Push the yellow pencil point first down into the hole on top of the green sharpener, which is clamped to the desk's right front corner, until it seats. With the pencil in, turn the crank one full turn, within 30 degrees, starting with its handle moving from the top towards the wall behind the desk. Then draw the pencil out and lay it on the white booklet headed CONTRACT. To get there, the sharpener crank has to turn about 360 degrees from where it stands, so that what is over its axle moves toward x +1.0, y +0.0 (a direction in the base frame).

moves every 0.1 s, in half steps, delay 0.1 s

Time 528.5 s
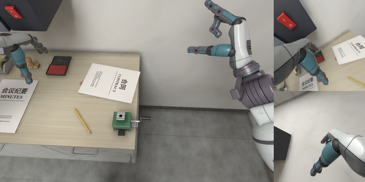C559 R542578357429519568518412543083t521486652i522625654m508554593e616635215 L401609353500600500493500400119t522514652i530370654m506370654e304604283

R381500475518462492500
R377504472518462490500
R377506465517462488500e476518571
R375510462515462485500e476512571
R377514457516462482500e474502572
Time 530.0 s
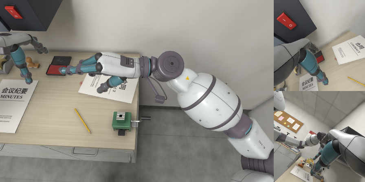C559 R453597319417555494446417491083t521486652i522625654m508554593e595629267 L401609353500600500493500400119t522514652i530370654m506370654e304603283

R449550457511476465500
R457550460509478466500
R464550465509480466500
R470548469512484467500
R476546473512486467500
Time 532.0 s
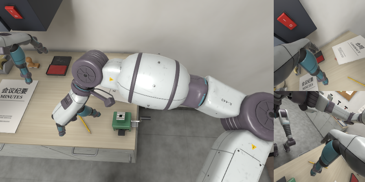C559 R442636302499600500414499449083t521486652i522625654m508554593e570595290 L401608352500600500493500400119t522514652i530370654m506370654e304603282

hold
R500502500
hold
hold
Ri500499500
R495504509t500503501i500496500
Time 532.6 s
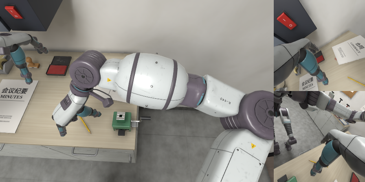C559 R442636302500600500414500449083t521486652i522624655m508554593e570594290 L401609352500600500493500400119t522514652i530370654m506370654e304603282

R488510518t500507501i500494500
R480518526t500510501i499494499
R476520530t500510500i500493498
R475522532t500510500i500493499
R474524531t500510500i500492500
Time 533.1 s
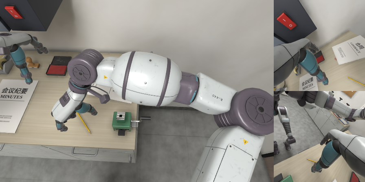C559 R438640308500600500414500449064t522498653i522612654m508554593e565597295 L401609353500600500493500400119t522514652i530370654m506370654e304603282

R476528530t500511500i500491496
R476528530t500510499i501490490
R478530529t501510493i502490486
R479532528t502511485i503491486
R480534526t502510482i502491491
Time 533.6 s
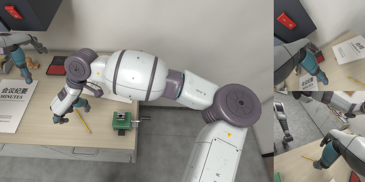C559 R432647316500600499414500449038t523516649i523595642m508554593e558601299 L401609352500600500493500400119t522514652i530370654m506370654e304603282

R482534523t501507488i501491496
R483536520t500507494i500498499
R484540520t500508498i500497499
R487542516t500499502
R489542515t500500502i501493498m500500497
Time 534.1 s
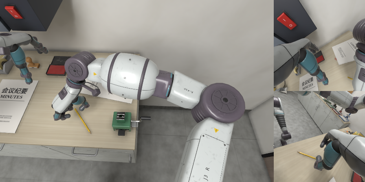C559 R427657322500600499414500449021t524529633i525586635m508554593e553606303 L401609352500600500493500400119t522514652i530370654m506370654e304603282

R492544512t500501499i500498500m501500500
R493544509t500503498m500500501
R496538506t501507497i501496499m500500499
R499530503t500501500i500501501m500500501
R500522500t500501500i500500501m500500501
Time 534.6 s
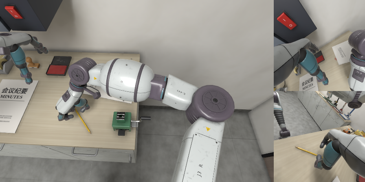C559 R426668324500600500414500449015t525532633i526581634m509554592e551612304 L401609353500600500493500400119t522514652i530370654m506370654e304603282

R500514500i499503501
R498508501t500501500
Ri500501500
R500500500
hold
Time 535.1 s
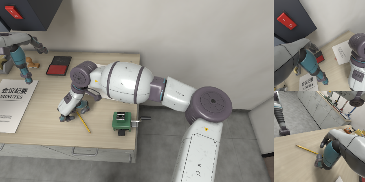C559 R426671324500600500414500449016t524533633i526584635m509554593e551613304 L401609352500600500493500400119t522514652i530370654m506370654e304603282

hold
R500504500
R500510500
R498514501
R498512501e498498501
R499512498
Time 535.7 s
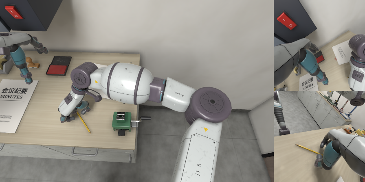C559 R425673324500600500414500449016t524533633i526584635m509554593e551614304 L401609353500600500493500400119t522514652i530370654m506370654e304603282

R499510498
R499512498
R500512500
R500512500
R500512500
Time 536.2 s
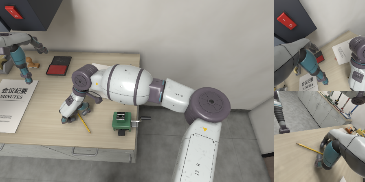C559 R425676324500600500414500449016t524533633i526584635m509554593e551615304 L401609353500600500493500400119t522514652i530370654m506370654e304603282

R500512500
R500512500
R500510500
R500500500
hold
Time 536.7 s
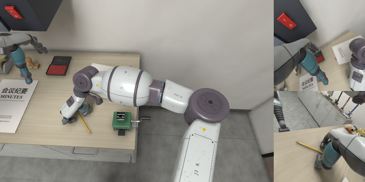C559 R425678324500600500414500449016t524533633i526583635m509554593e551616304 L401609352500600500493500400119t522514652i530370654m506370654e304603282

hold
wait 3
R500498500
R500496500t500502500i500498500
Rt500505500i501495500
R500498500
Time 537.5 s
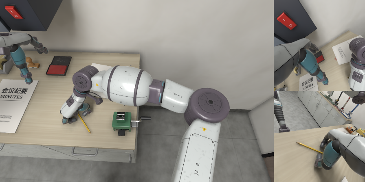C559 R425677324500600500414500449011t524536633i526580635m509554593e551615304 L401609352500600500493500400119t522514652i530370654m506370654e304603282

Ri501495500
Ri500495500
Rt500501500i500495500
Rt499502500i500495500
Rt500503500i501495500
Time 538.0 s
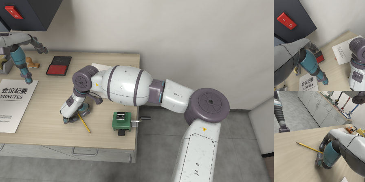C559 R425677324500600500414500449004t524539633i527573635m509554593e551615304 L401609352500600500493500400119t522514652i530370654m506370654e304603282

Rt500504500i501495500
Rt500504500i500495500
Rt500504500i500495500
Rt500504500
Rt500504500
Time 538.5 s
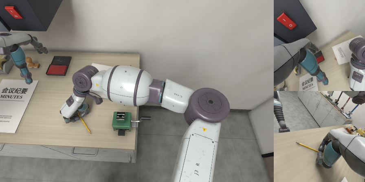C559 R425677324500600500414500449000t524544634i528567636m509554593e551615304 L401609352500600500493500400119t522514652i530370654m506370654e304603282

Rt500501499
Rt501503498i501496498m500500497
Rt501505497i501494496m500499496
Rm500499496
Rt501506497i502493496m500500496
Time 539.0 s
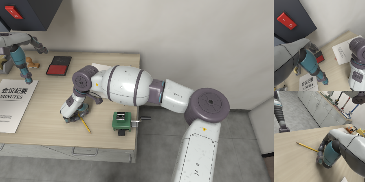C559 R425677324500600500414500449000t524545633i528567636m509554589e551615304 L401609352500600500493500400119t522514652i530370654m506370654e304603282

Rm500500496
Ri501493496m500500496
Rm500500496
R500500500
R500492500m500500496
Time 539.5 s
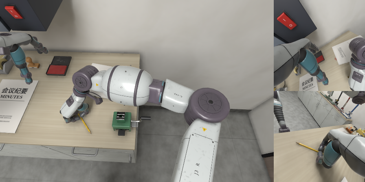C559 R425677324500600500414500449000t524544633i528566636m509554583e551615304 L401609352500600500493500400119t522514652i530370654m506370654e304603282

R500482500
R500466500
R502450499501498502500m500501498
R506424499506496508500
R510404498509492516500
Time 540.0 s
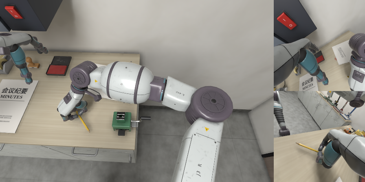C559 R425666324498600502415499448000t524544633i528566636m509555579e552611303 L401609353500600500493500400119t522514652i530370654m506370654e304603282

R517394495511490521500
R523396492513488525500
R530398494514486527500
R535402491514484529500
R542410491515484531500e560508462
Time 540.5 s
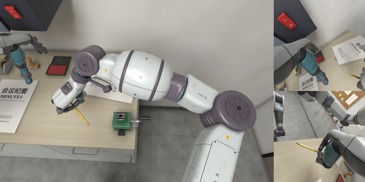C559 R431638323475596513422488438000t524544633i528566636m509555579e565608296 L401609352500600500493500400119t522514652i530370654m506370654e304603282

R547420489515484531500
R552430489515484531500
R554440490515484531500
R557450491513484531500
R557458491513484531500
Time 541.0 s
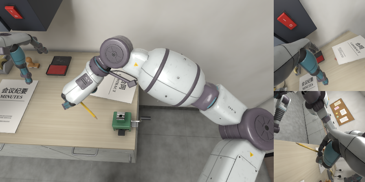C559 R444619320447582521437478426000t524544633i528566636m509555579e580615285 L401609352500600500493500400119t522514652i530370654m506370654e304603282

R558466488516484532500
R561472489516484532500
R561480489515484531500
R559486490515484531500
R555494492515484531500
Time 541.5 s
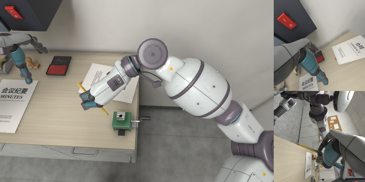C559 R458611317424560523455475414000t524544633i528566636m509555579e591628272 L401609352500600500493501400119t522514652i530370654m506370654e304603282

R555498492515484531500
R553502493515484531500
R550508494515484531500
R543512495515484531500e512548467
R540516496515484531500e507546471
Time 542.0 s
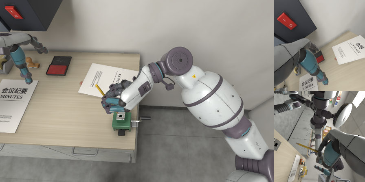C559 R471610315408534518473478406000t524544633i528566636m509555579e596641261 L401609352500600500493501400119t522514652i530370654m506370654e304603282

R536518498516484532500e501548476
R530522498515484531500
R521520498513486525500
R512518502510488519500
R507518501508492514500
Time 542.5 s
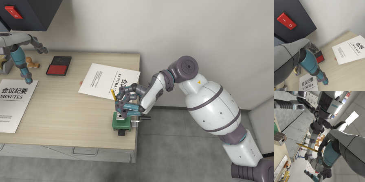C559 R478613314401509509490487401000t524544633i528566636m509555579e595652257 L401609352500600500493500400119t522514652i530370654m506370654e304603282

R504518500504496509500
R504510498
hold
hold
R498500501
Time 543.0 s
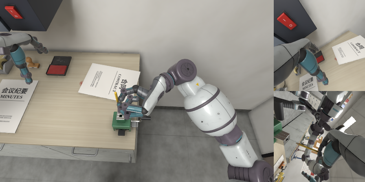C559 R479615314400504508492488401000t524544633i528566636m509555579e595655256 L401609352500600500493500400119t522514652i530370654m506370654e304603282

hold
hold
R500502500
R500508500
R500512500
R500512500
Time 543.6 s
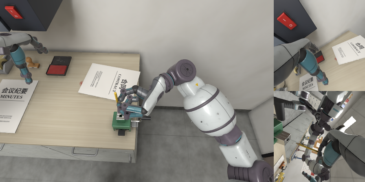C559 R479617314400504508492488401000t524544633i528566636m509555579e595655256 L401609352500600500493500400119t522514652i530370654m506370654e304603282

R500510500
R500512500
R500512500
R500512500
R500512500
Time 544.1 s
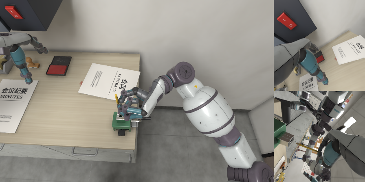C559 R479620314400504508492488401000t524544633i528566636m509555579e595656255 L401609352500600500493500400119t522514652i530370654m506370654e304603282

R500512500
R500512500
R500510500
R500506500
R500504500
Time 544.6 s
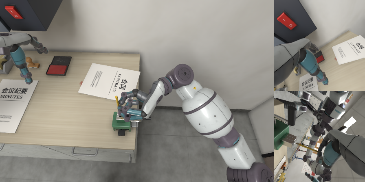C559 R479623314400504508492488401000t524544633i528566636m509555579e595657254 L401609352500600500493500400119t522514652i530370654m506370654e304603282

R498506501
R500506500
R500504500
R500504500t501506498i502492495m500501500
R500504500
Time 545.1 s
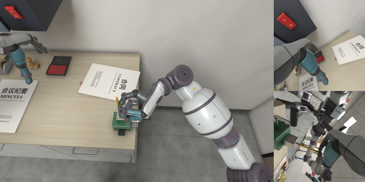C559 R479624314400504508492488401000t524544633i528566636m509555579e595658254 L401609352500600500493500400119t522514652i530370654m506370654e304603282

R500506500
R500506500
R500508500
R500510500
R500510500
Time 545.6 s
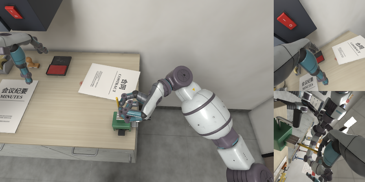C559 R479626314400504508492488401000t525543634i529564635m509556579e595659253 L401609352500600500493500400119t522514652i530370654m506370654e304603282

R500510500i500495497
R500512500
R500512500
R500496500
hold
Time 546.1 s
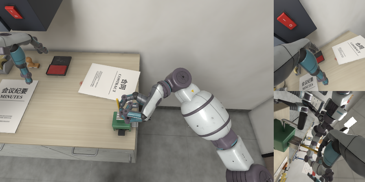C559 R479628314400504508492488401000t524543635i528564634m509556579e595659253 L401609353500600500493500400119t522514652i530370654m506370654e304603282

hold
hold
Rt501508495i500497499
hold
R500502500
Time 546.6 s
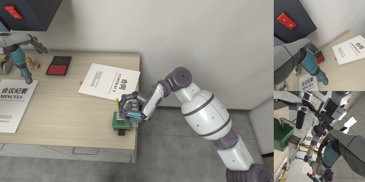C559 R479627314400504508492488401000t524543635i528564634m509556579e595659253 L401609353500600500493500400119t522514652i530370654m506370654e304603282

R499504498
R499508498
R501510497
R501512497
R499512498
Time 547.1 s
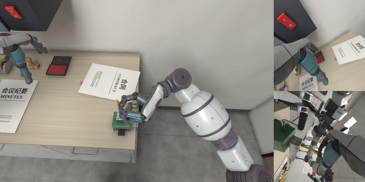C559 R479629313400504508492488401000t524543635i528564634m509556579e595660252 L401609353500600500493500400119t522514652i530370654m506370654e304603282

R500512500
R500512500
R500512500
R500512500
R500512500
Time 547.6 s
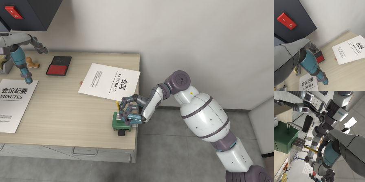C559 R478632313400504508492488401000t524543635i528564634m509556579e595661251 L401609352500600500493500400119t522514652i530370654m506370654e304603282

R500512500
R500498500t503509495i501497499
hold
hold
hold
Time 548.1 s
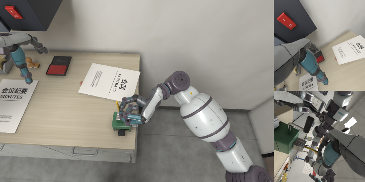C559 R478632313400504508492488401000t524544634i528566635m509556579e595661251 L401609353500600500493500400119t522514652i530370654m506370654e304603282

hold
hold
hold
R500504500
R500506500
